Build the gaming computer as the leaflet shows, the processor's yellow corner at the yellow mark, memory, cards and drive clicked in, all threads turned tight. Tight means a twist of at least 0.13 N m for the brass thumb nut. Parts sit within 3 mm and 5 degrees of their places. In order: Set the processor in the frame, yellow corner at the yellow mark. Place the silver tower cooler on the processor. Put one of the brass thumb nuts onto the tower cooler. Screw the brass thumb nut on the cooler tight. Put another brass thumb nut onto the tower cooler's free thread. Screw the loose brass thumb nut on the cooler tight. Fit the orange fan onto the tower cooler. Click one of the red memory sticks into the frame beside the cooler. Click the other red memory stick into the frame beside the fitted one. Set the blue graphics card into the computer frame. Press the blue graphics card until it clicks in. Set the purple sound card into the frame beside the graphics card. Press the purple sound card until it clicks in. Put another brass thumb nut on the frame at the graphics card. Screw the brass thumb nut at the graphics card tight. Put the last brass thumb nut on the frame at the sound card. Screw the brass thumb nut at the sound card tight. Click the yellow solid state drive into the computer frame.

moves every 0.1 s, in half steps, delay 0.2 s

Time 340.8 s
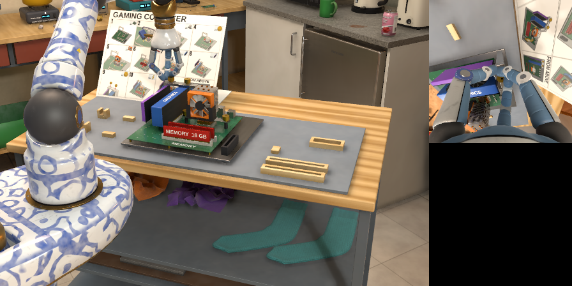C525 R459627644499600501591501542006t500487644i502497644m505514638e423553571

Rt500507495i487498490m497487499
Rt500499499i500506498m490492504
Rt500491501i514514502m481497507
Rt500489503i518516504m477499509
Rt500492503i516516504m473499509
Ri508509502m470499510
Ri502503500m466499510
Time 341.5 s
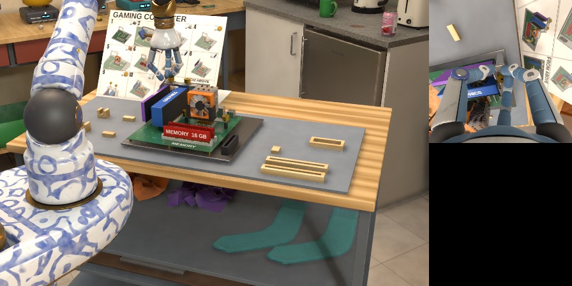C525 R459627644499600501590501543018t500479645i513506645m504515638e423553571

Rt500501500i500499500m463499511
Rm460499511
Ri499498500m457499510
Rt500501500m453499510
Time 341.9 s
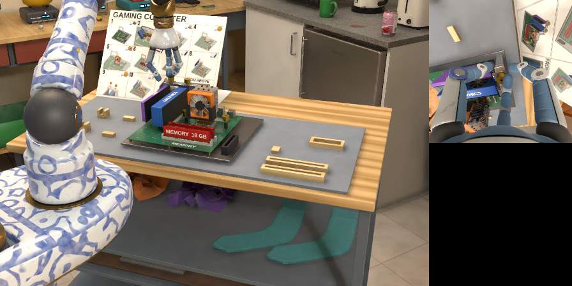C525 R458627645499600502590500543027t500476647i520514647m500516639e423553571

Rm450499510
Rt500501500i500499500m448498509
R511506481496484500500i500499500m445498508
R513508478496452500500t500501500m442498508
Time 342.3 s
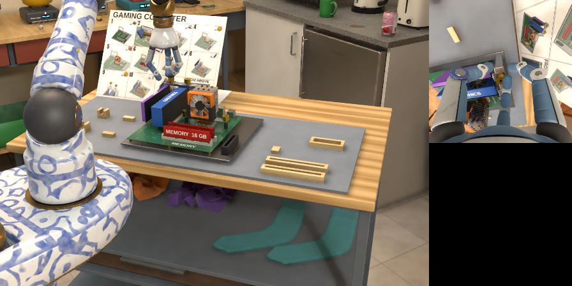C525 R458626646499600502590500544026t500477646i519512647m498516640e423553571

R512510476496450500500m440498507
R513510478497474499500m437499506
Rm436497505
Rm436496505
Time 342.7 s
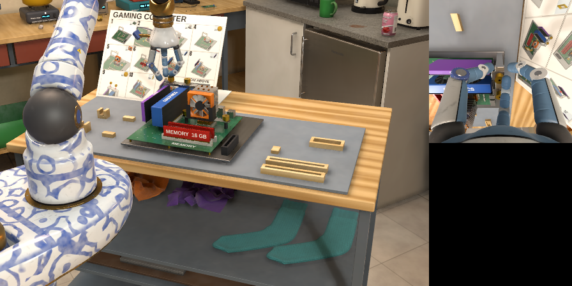C525 R458626645499600502576500565025t500478646i520512647m495516641e424552571

Ri499499500m442494506
R519514479t500505500i495497500m479491508
R520518478m488491506
R519518479t500505500i495497500m490492506
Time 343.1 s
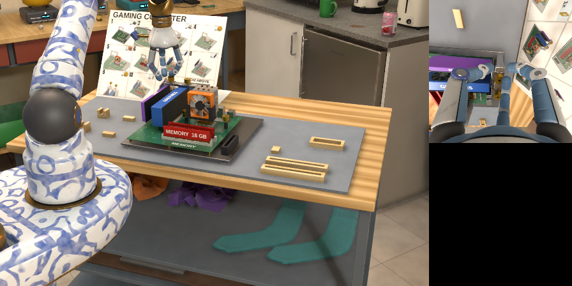C525 R458626645500600502573499568023t500479646i518511647m496516641e424551570

R510514484t500505500i495497500m487492508
Rt500505500i495497499m485492509
R503510489496502502500t500505500i493497499m485492509
Rt500505500i492497499m485491509
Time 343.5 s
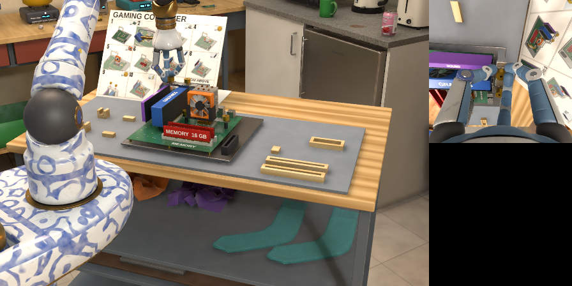C525 R461627643500600502574499567015t500486647i516507648m507513638e424551570

Rt500500499m486491509
R500512491496518502500t500499499i490497498
R500514491496546502500i489497497m487490507
R498514492496564502500i488497497m488490507
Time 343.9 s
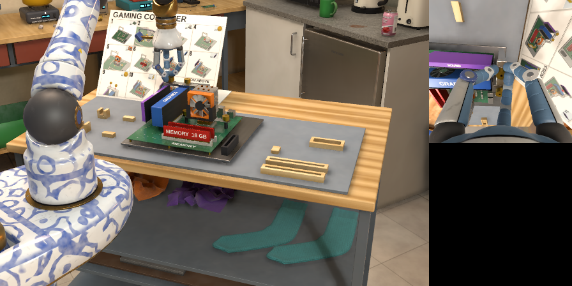C525 R461627643499600501577500564014t500487647i515505650m509512639e425552570

R500514491496570502500t500504499i486497494m487490505
R500512491498552501500t500511495i477493487m495486500
R497512490497524499500t500517491i469490480m501482495
R499510489t500518490i467490478m503481494
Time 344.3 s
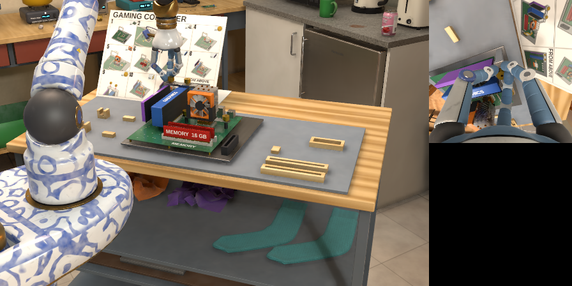C525 R461627643499600501596501529012t500488646i515500649m511510638e423552571

R499510489496502502500
R499498498500500500500
hold
R501500497i471494481m503482493
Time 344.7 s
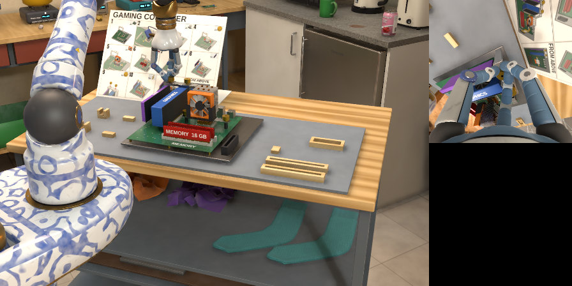C525 R460627643500600502597500523008t500490645i510496646m512510638e422552571

Ri472495482
Rm503482493
R500500500500500500500
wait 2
Rt500516490i473496482m503483492
Rt500515490
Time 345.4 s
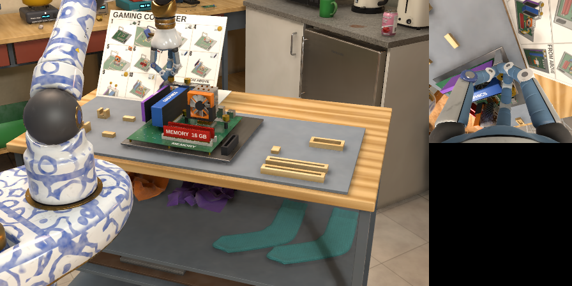C525 R460627644500600502597499524007t500491645i510494645m512508638e422552571

R504500498i474497482m502485492
Rt500512492i477497485m502488494
Rt500502496i489503493m492495500
Rt500490500i506513500m477504506
Rt500485502i514518503m470508509
Rt500486503m467509510
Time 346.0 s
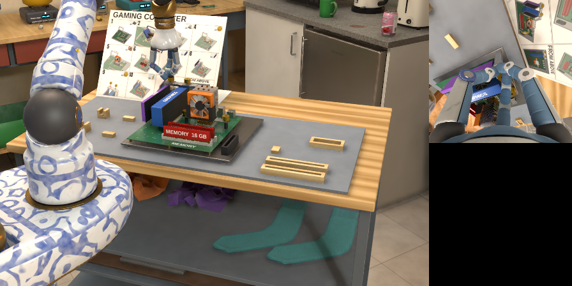C525 R460627644500600502597500524007t500490643i510494644m509508636e422552571

Rt500493502i507511503m465509512
R509500487496488502500i502505501m462509513
R513506478494458501500t500501501i499502500m459510514
R517510476496446500500t500501500m455510514
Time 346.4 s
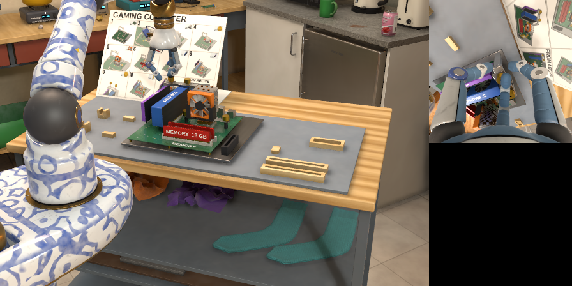C525 R459627645499600502596500528024t500476646i522512647m503510636e423553572

R515508477497466499500t500501500i499499499m450511515
Rm445511515
Rt500501500i499499500m440511515
Ri499499500m436511513
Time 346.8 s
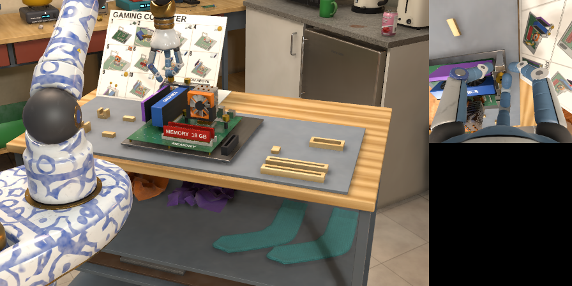C525 R459627644499600502585500552024t500477646i521512647m503511636e424552571

R519510479t500504500i496498500m471499514
R522512477t500505500i495497500m481496511
R522512477t500505500m484496510
Rt500505500i494497499m482497512
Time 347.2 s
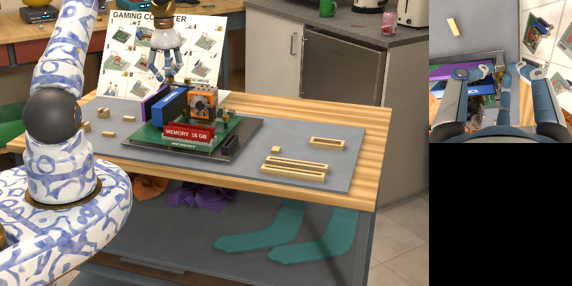C525 R459627644499600501585500552020t500479646i519511647m506510636e424552571

Rt500505501i493497499m481498514
Rt500505500i493496499m481498514
Rt500500499i492495498m482497513
Ri491494498m483497513
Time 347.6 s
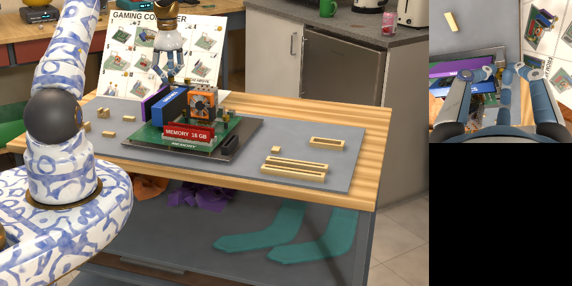C525 R461628643499600501586500551019t500484648i518511649m513506634e425552570

R505508488498514501500t500500499i490493497m482497512
R502508490498538501500i490493497
R502508490497560499500i489492497
R500508491497568499500
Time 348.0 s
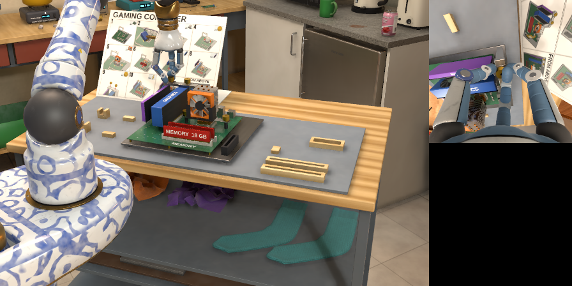C525 R462628643499600501589500545020t500483647i516511650m516503634e425552570

R500508491498556501500t500505498i490492494m483499510
R502508490498532501500t500512495i481488488m491496506
Rt500518491i472485480m498493500
Rt500519489i470485478m500493499
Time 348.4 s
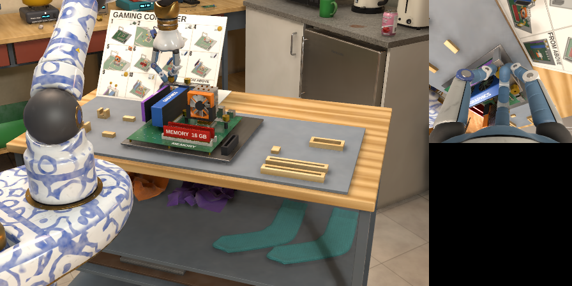C525 R462628643499600501600501505016t500485646i514507650m516499633e423553571

Rt500517490i470485478m500496500
R503498496500500500500i471484480m500501501
R503496496t500515492i472483480m501503501
Ri473482480m499499500
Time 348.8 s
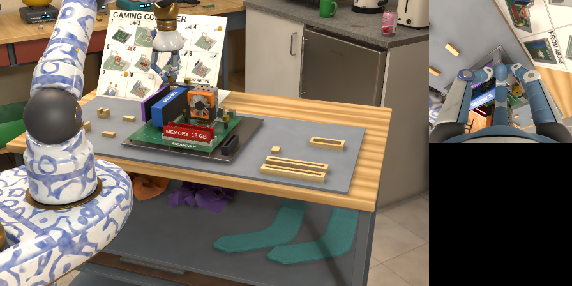C525 R461628643499600502600501504014t500488645i512509648m516493633e423553571

hold
hold
hold
Rt500508496i486489491
